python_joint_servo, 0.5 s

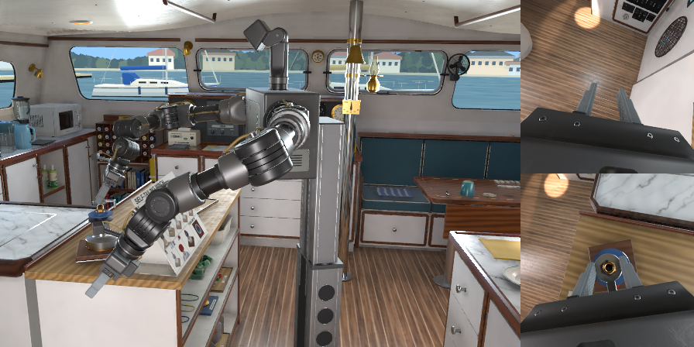R joints 82 28 -90 86 -64 -29 -47, 676 -186 213, 50 7 -86, 14 -99 0, 43. L joints 87 71 -113 97 -24 -12 -81, 592 498 192, 63 -11 -77, -17 -99 0, 37. Torso joints 930. Camera 404 1560 707, -18 -96 -23, -98 18 1
right.servo_j([1.428, 0.482, -1.571, 1.494, -1.117, -0.509, -0.821])
right.gripper.move(0.043)
left.servo_j([1.511, 1.247, -1.973, 1.685, -0.425, -0.218, -1.420])
left.gripper.move(0.037)
torso.move(0.930)

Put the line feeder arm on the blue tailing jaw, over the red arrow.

right.servo_j([1.423, 0.484, -1.572, 1.496, -1.112, -0.512, -0.823])
right.gripper.move(0.032)
